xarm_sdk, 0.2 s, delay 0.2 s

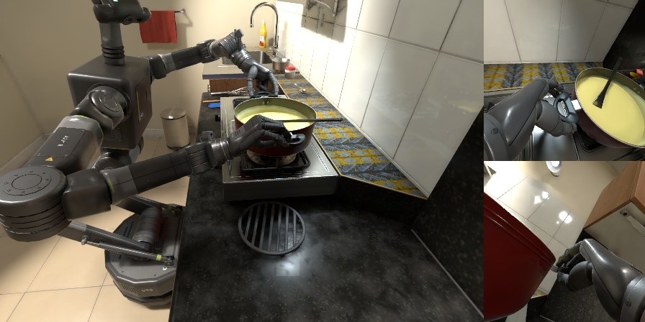R 544 -350 134, 94 6 -34, 34 2 94, 2, tips 14 34 123, 27 54 125, 3 48 123, -12 56 121, -28 50 109. L 538 -42 137, -3 -70 -72, -100 -3 6, 64, tips 14 -9 125, 23 -95 125, 4 -81 125, -10 -43 56, -22 -42 51. Camera 399 -864 432, 6 82 -57, 100 -8 -1
right.set_servo_cartesian([543.9, -349.5, 134.0, 110.1, 0.0, 93.8])
right.set_gripper_position(17)
right.move_thumb(14.4, 34.0, 123.0)
right.move_index(26.6, 53.6, 125.1)
right.move_middle(3.5, 48.1, 122.9)
right.move_ring(-12.3, 56.5, 120.6)
right.move_little(-27.6, 49.9, 109.3)
left.set_servo_cartesian([538.0, -41.9, 136.6, 175.0, -44.0, -85.0])
left.set_gripper_position(565)
left.move_thumb(14.3, -8.8, 124.8)
left.move_index(23.4, -94.7, 125.3)
left.move_middle(3.8, -80.5, 125.0)
left.move_ring(-10.0, -42.9, 55.9)
left.move_little(-21.7, -41.7, 50.5)

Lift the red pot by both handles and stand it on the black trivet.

right.set_servo_cartesian([542.1, -352.9, 140.9, 110.3, 0.0, 93.6])
right.set_gripper_position(0)
right.move_thumb(20.4, 63.0, 109.9)
right.move_index(19.6, 34.7, 116.1)
right.move_middle(4.5, 45.1, 121.9)
right.move_ring(-11.6, 53.7, 119.5)
right.move_little(-27.5, 49.9, 109.3)
left.set_servo_cartesian([537.7, -43.5, 143.3, 176.3, -44.1, -85.8])
left.set_gripper_position(434)
left.move_thumb(17.4, -42.1, 118.9)
left.move_index(21.4, -71.3, 125.3)
left.move_middle(6.0, -71.7, 122.9)
left.move_ring(-10.1, -43.2, 55.8)
left.move_little(-21.4, -41.7, 50.5)
